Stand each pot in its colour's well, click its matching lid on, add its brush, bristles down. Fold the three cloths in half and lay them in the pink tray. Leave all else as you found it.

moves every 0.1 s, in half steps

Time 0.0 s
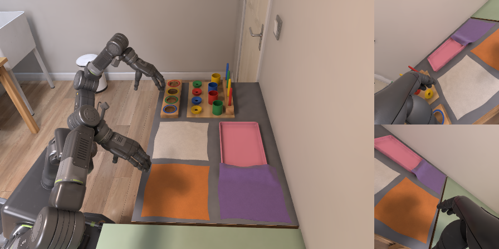C542 R442669393500600500599500487096t515488623i521606624m504606625r487607622l472604602e416642320 L448660489500600500401500513096t515512623i521394624m504394625r487393622l472396602e369663512

R498498498 L498498498
R498502498 L498500498
Re502492498 Le499496508
Re499480496 Le494488513
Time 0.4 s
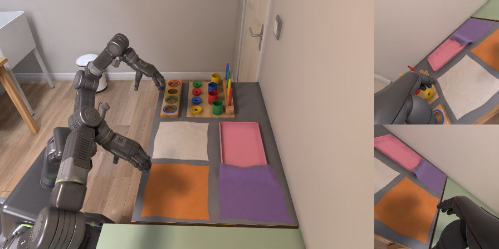C542 R443670393500600500599500487096t515488623i521606624m504606625r487607622l472604602e416642320 L448660489500600499401500513096t515512623i521394624m504394625r487393622l472396602e369663512

Re495474495 Le492484515
R496498497e499478496 L496498497e494488513
R500498498e498484498 L500498498e497490510
hold
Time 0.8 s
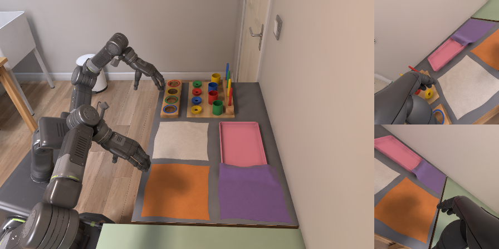C542 R442669393500600500599500487096t515488623i521606624m504606625r487607622l472604602e415636319 L448660489500600500401500513096t515512623i521394624m504394625r487393622l472396602e367660515

hold
hold
hold
hold
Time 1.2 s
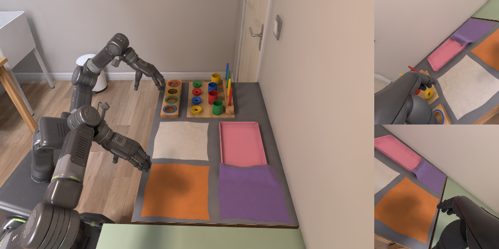C542 R443670393499600500599501487096t515488623i521606624m504606625r487607622l472604602e415636318 L448660489500600500401500513096t515512623i521394624m504394625r487393622l472396602e367660515

hold
R498498500
R495500503504500503500
R493504507507500505500
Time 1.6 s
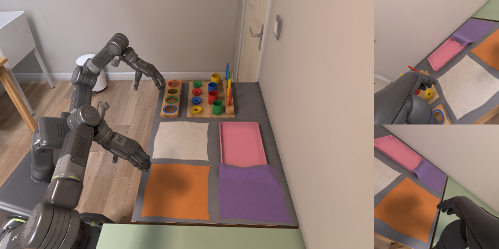C542 R442670394498600501599502487096t515488623i521606624m504606625r487607622l472604602e415636319 L448660489500600500401500513096t515512623i521394624m504394625r487393622l472396602e367660515

R490508511511498508500e503502496
R490510517517498510500e501502494
R485510522520498513500e503504492
R482512528524500515500e505508493
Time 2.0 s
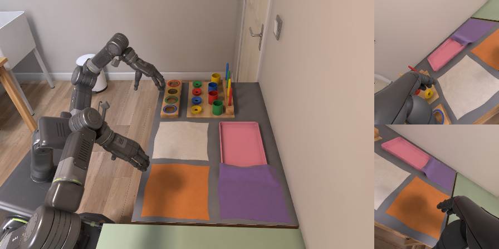C542 R439672399490599514599512489096t515488623i521606624m504606625r487607622l472604602e416637317 L448660489500600500401500513096t515512623i521394624m504394625r487393622l472396602e367660515

R477510531529500520500e505508491
R471510536533502525500e508512487
R468506540537504527500e508512487
R464502541540504532500e506512485
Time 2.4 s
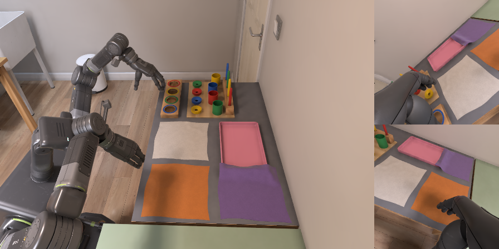C542 R433674409472588538594533493096t515488623i521606624m504606625r487607622l472604602e417639314 L448660489500600500401500513096t515512623i521394624m504394625r487393622l472396602e367660515

R464494543543506536500e506514483
R461486545547510541500e508516483
R461476545548514547500e510518483
R464464543549518553500e509518481
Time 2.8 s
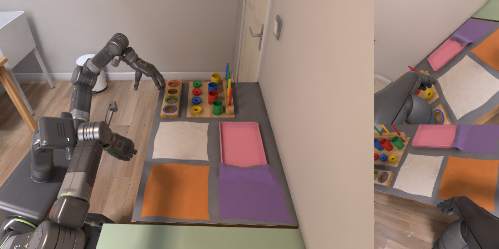C542 R424670420453558566579562501096t515488623i521606624m504606625r487607622l472604602e418642310 L448660489500600500401500513096t515512623i521394624m504394625r487393622l472396602e367660515

R470452542552520558500e509520479
R479440537554524562500e508522473
R490430529555526568500e508522475
R507424521554530574500e508524475
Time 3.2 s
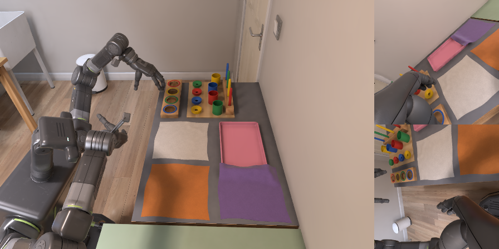C542 R421655429453504588544588520096t515488623i521606624m504606625r487607622l472604602e419646305 L448660489500600500401500513096t515512623i521394624m504394625r487393622l472396602e367660515

R527418512554534578500e508526475
R544418500555536582500e508528473
R563422485555536586500e508530473
R585430469554538590500e506528475
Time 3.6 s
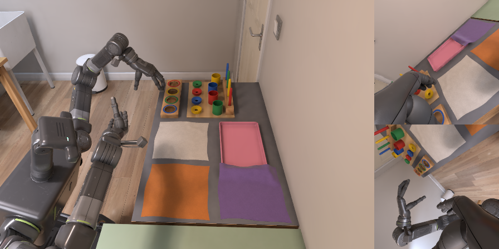C542 R431638429486455588503589546096t515488623i521606624m504606625r487607622l472604602e420651299 L448660489500600500401500513096t515512623i521394624m504394625r487393622l472396602e367659515

R603448458551542594500
R617468444551544596500
R625490427553546596500
R627514413553548596500
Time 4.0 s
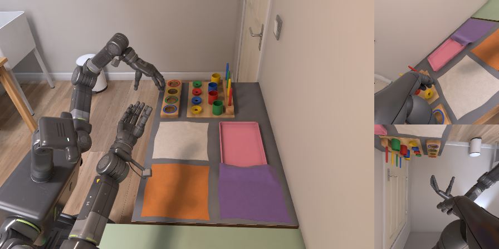C542 R462631414559441554470546583096t515488623i521606624m504606625r487607622l472604602e421657293 L448660489500600500401500513096t515512623i521394624m504394625r487393622l472396602e367660515

R614528405550546592500e498528471
R585530409541540582500e496524473
R551518424531530567500e493510481
R514494445523516550500e486498482
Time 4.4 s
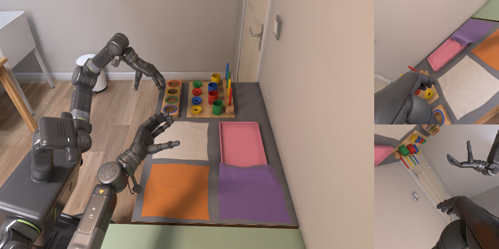C542 R480638395594475522479506598096t515488623i521606624m504606625r487607622l472604602e419661288 L448659489500600500401500513096t515512623i521394624m504394625r487393622l472396602e367660515

R487476462517506539500e486492486
R478476469513500534500e486496484
R469472473512496532500e486494486
R468478471511496534500e488498486
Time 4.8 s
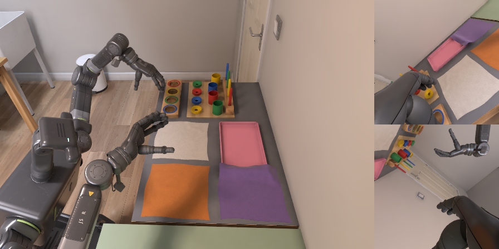C542 R476634389598498521479490597096t515488623i521606624m504606625r487607622l472604602e416660284 L448660489500600500401500513096t515512623i521394624m504394625r487393622l472396602e367660515

R479486449516504545500e479498475
R507512406525524564500e474506466
R531538367532544575500
R533554353534554577500
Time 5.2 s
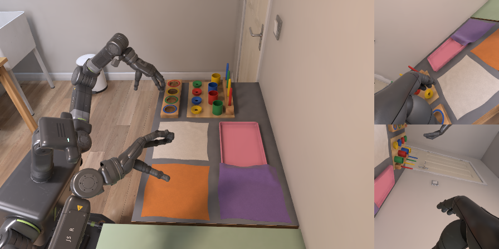C542 R477639371594534507503471596096t515488623i521606624m504606625r487607622l472604602e411661277 L448660489500600500401500513096t515512623i521394624m504394625r487393622l472396602e367660515

R515552361533554569500
R498550368533554565500
R485548379532552561500
R477546388530550557500e474516472
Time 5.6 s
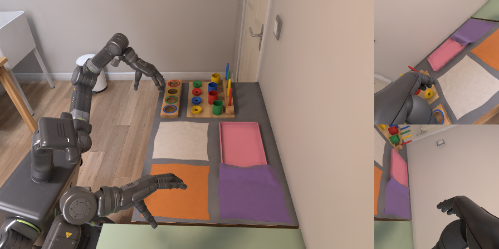C542 R476653339561579489560464572096t515488623i521606624m504606625r487607622l472604602e403664269 L448660489500600500401500513096t515512623i521394624m504394625r487393622l472396602e367660515

R470544399527548550500e479518477
R466540410524546546500e473512476
R463534420520542541500e474508480
R459526430519538537500e478510483
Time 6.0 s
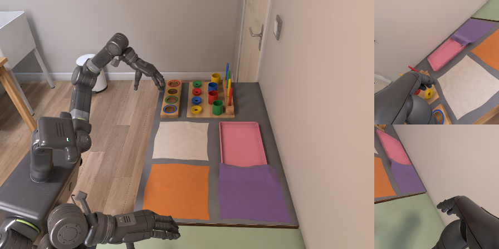C542 R468662321528595491588478542096t515488623i521606624m504606625r487607622l472604602e397667263 L448660489500600500401500513096t515512623i521394624m504394625r487393622l472396602e367660515

R462524440516534532500
R463518448514530526500
R466514457511526522500
R469512463509522519500
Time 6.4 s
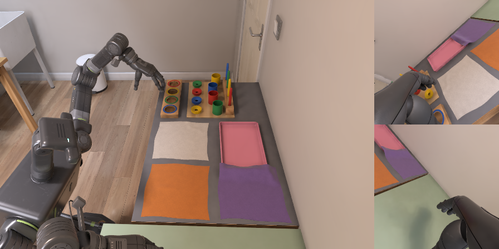C542 R461666312510599496597491523096t515488623i521606624m504606625r487607622l472604602e392669260 L448660489500600500401500513096t515512623i521394624m504394625r487393622l472396602e367660515

R476510472508516517500
R483506479504512513500
R488502486503508506500
hold
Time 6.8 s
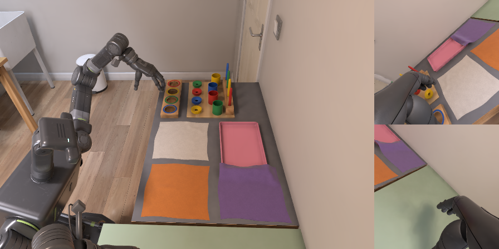C542 R456668307500600500599500513096t515488623i521606624m504606625r487607622l472604602e390669259 L448660489500600500401500513096t515512623i521394624m504394625r487393622l472396602e367660515

hold
hold
R498500500
hold
L498498500
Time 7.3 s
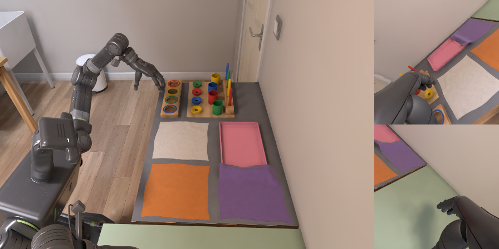C542 R456668307500600500599500513096t515488623i521606624m504606625r487607622l472604602e390669259 L448660489500600500401500513096t515512623i521394624m504394625r487393622l472396602e367660515

R498500498500500502500 L498500500
Re500498500 Le499496506
R500500500500500500500
Re488486496 L498498498e497488508
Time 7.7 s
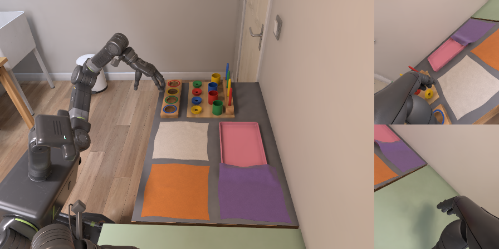C542 R456668307500600500599500513096t515488623i521606624m504606625r487607622l472604602e390669259 L448659489500600500401500513096t515512623i521394624m504394625r487393622l472396602e367659516

Re482484496 Le497488510
Re478476495 Le494484511
Re480480495 L498502500e496488512
Re480476497 Le496488512
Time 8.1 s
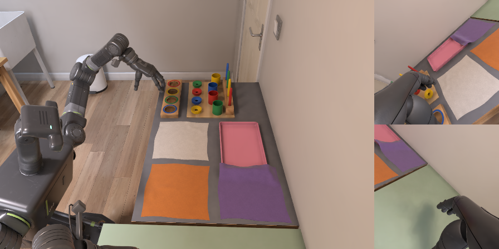C542 R456668307500600500599500513096t515488623i521606624m504606625r487607622l472604602e386664258 L448660489500600500401500513096t515512623i521394624m504394625r487393622l472396602e366657518

Re478474497 Le496486514
Re476470497 L498500500e496486514
R498500500e474466496 Le494486513
Re474466498 Le496486512
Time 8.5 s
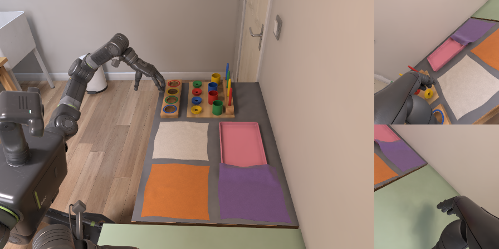C542 R456669307500600500599500513096t515488623i521606624m504606625r487607622l472604602e381658257 L448660489500600499401500513096t515512623i521394624m504394625r487393622l472396602e365654521

Re476466499 Le493482509
Re478468499 Le489476507
Re480468499 Le483468506
Re478464501 L498496500e477458505
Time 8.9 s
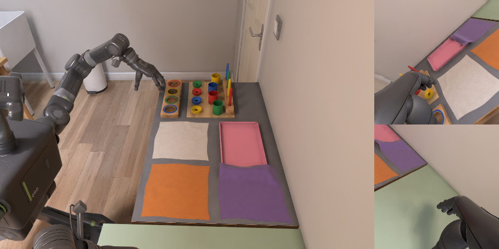C542 R457669307500600500599500513096t515488623i521606624m504606625r487607622l472604602e376650257 L448660489500600500401500513096t515512623i521394624m504394625r487393622l472396602e362649523

R496498499e478462501 Le475450503
Re482462501 Le475450503
Re484466502 L498498498e479452503
R498498498e484466502 Le479452503
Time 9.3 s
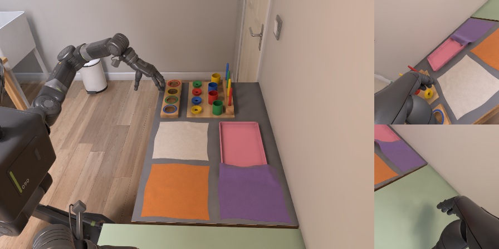C542 R456669307500600500599500513096t515488623i521606624m504606625r487607622l472604602e372642257 L448660489500600500401500513096t515512623i521394624m504394625r487393622l472396602e357639524

Re484464502 Le482452501
Re488466502 L498496500e486458502
Re490472503 Le490464503
R500496500e492472503 Le490466503
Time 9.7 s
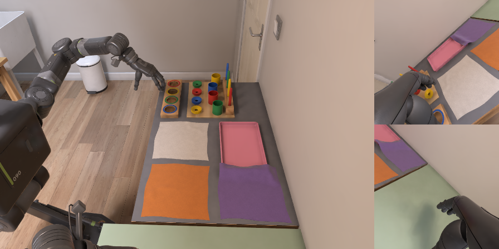C542 R456668307500600500599500513096t515488623i521606624m504606625r487607622l472604602e369635258 L448660489500600500401500513096t515512623i521394624m504394625r487393622l472396602e354630524

Re494476501 Le492470501
R498498500e494482501 L498498498e494476501
Re494484501 Le496480501
hold
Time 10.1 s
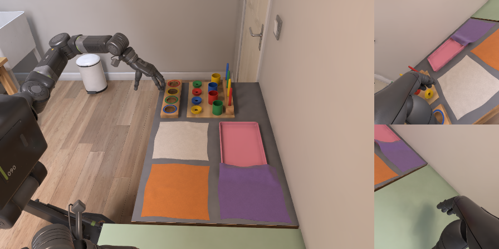C542 R456668307500600500599500513096t515488623i521606624m504606625r487607622l472604602e368631258 L448660489500600500401500513096t515512623i521394624m504394625r487393622l472396602e353624524

R498498498e498490500 Le498488500
Re498492500 Le498490500
hold
hold
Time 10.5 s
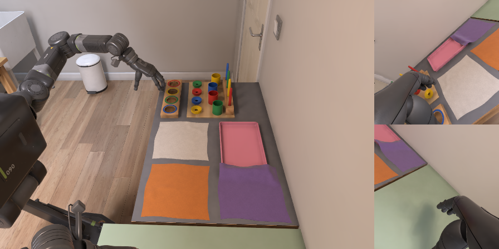C542 R456668307500600500599500513096t515488623i521606624m504606625r487607622l472604602e368630258 L448660489500600500401500513096t515512623i521394624m504394625r487393622l472396602e353622524

hold
hold
B500501500
B500506500
B501513500
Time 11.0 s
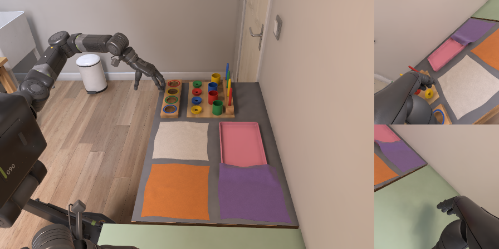C542 R456668307500600500599500513096t515488623i521606624m504606625r487607622l472604602e368630259 L448660489500600500401500513096t515512623i521394624m504394625r487393622l472396602e353622525

L499498504 B502521500
B502529500
B502536500
B502542500
